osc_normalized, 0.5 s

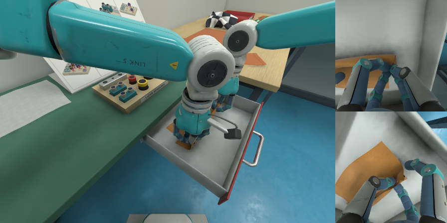R 478 -161 729, -4 5 -100, -70 -72 0, 0, tips 0 1 119, 40 0 123, 0 13 120, -75 0 122. L 349 -55 731, -2 2 -100, -100 -5 2, 0, tips 0 2 124, 11 0 115, 0 -5 123, -7 0 123. Base. Head 0 46. Camera 157 0 1038, 70 0 -72, 0 -100 0

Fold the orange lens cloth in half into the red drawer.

[-0.091, -0.109, -0.070, 0.000, 0.000, 0.000, 1.00, 0.000, 0.000, 0.000, 0.000, 0.000, 0.000, 0.000, 0.000, 0.000, 0.000, 0.000, 0.000, -0.085, -0.111, -0.071, 0.000, 0.000, 0.000, 1.00, 0.000, 0.000, 0.000, 0.000, 0.000, 0.000, 0.000, 0.000, 0.000, 0.000, 0.000, 0.000, 0.000, 0.000, 0.000, 0.000, 0.000]
